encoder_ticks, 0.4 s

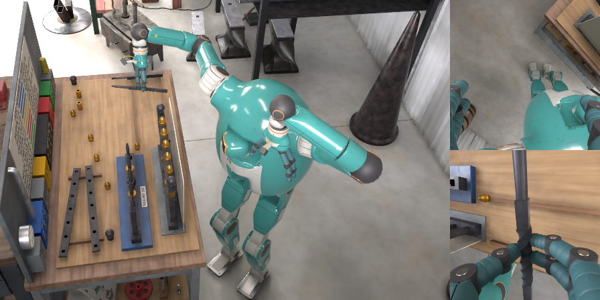R joints -50 51 82 115 -72 106 -73, 95 -555 1030, 27 26 -93, -48 -80 -37, 7, tips 0 -12 144, 12 12 146, -12 12 146. L joints 133 80 -66 112 -42 113 -15, 276 208 1275, 0 0 -100, 0 -100 0, 126, tips 0 75 145, 12 -74 147, -12 -74 147. Torso joints 474. Base. Camera 1212 689 2446, -55 -39 -73, -63 78 6
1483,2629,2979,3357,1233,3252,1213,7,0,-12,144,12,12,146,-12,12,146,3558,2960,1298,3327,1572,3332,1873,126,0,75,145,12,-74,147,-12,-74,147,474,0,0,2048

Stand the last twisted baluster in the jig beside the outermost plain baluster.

1505,2665,3046,3359,1346,3220,1128,0,0,16,127,12,-13,133,-12,-11,134,3565,2961,1301,3326,1575,3335,1876,126,0,75,145,12,-74,147,-12,-74,147,472,0,0,2048
